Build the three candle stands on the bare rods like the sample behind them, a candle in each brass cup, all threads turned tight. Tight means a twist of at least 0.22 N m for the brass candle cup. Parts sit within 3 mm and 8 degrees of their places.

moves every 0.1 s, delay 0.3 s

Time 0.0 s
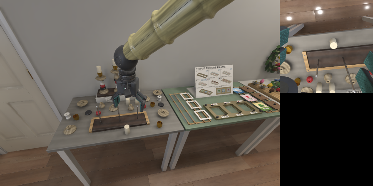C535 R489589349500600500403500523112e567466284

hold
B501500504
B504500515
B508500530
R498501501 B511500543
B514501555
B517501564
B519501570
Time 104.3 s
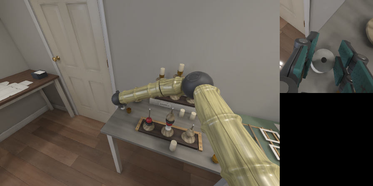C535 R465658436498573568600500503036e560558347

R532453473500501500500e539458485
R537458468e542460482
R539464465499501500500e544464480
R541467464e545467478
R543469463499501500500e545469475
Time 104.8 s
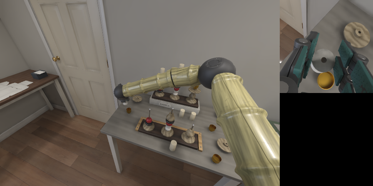C535 R476635426498572569600500503036e577539341

R544470462e546471472
R544472462499501499500e545474470
R544473462499502499500e544476468
R542476463e542479467
R537478467e538482468
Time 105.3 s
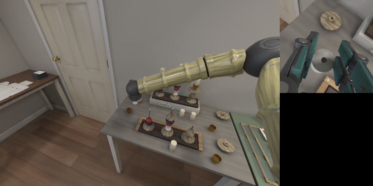C535 R498618407498573569600501502036e603522327

R529484475e529487474
R519490484e519492482
R508496493
R502499498
hold
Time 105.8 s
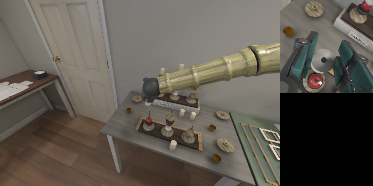C535 R516607391499573569600500500036e619515314

hold
R499501490
R497503481
R497505483e501501500
R498507492
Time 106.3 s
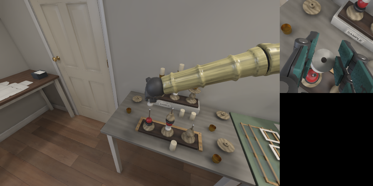C535 R519605388500573568600500500036e621513311

R500511499
R500514500
R500525499e499515511
R499537500e497524517
R500544500e496528519
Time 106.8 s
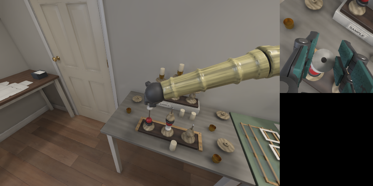C535 R518610383500573568600500500036e621515313

R500541500e496526517
R500528499e497519512
R500516499
R500506500
R500502500500500500520
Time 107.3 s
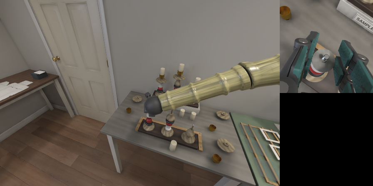C535 R518629383500573568600500500036e619528321

hold
hold
hold
hold
hold
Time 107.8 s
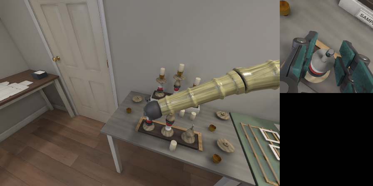C535 R518632383500573568600500500048e619529322

hold
R499487503
R497475508499500500500e499484492
R493473520498500500500e495485495
R490481534497500500500e490491502
R487493548497499500500e482501511
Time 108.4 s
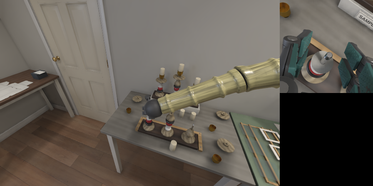C535 R517626384500573568600500500056e619525320

R485504555497499500497e477510518
R485512557497499500500e474516522
R485515557497499500496e473521523
R485519556497499500500e472525523
R485521555497499500500e470527523
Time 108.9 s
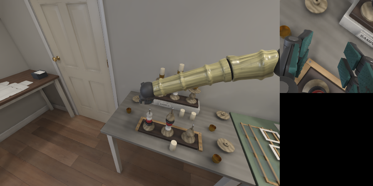C535 R511624409499578563600500501053e608527327

R485522554497499500500e469531523
R485523554498499500500e468534522
R486526553499499500500e466534520
R486527552e464537519
R487527547e466538516
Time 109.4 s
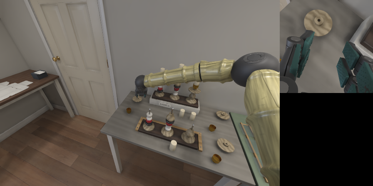C535 R503635439499582557600500503050e592542339

R489526541e469537513
R492522528
R495517515
R498509505
R500503501
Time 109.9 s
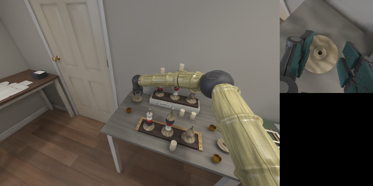C535 R496649462498582557600500503050e574561347

hold
hold
R500511500
R500520501
R500520501e498515502
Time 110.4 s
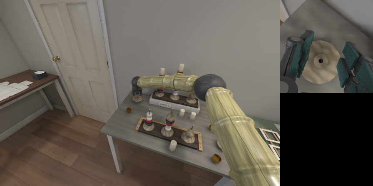C535 R496651464498582557600500503050e572563347

R500513501
hold
R499501499
hold
R500500500
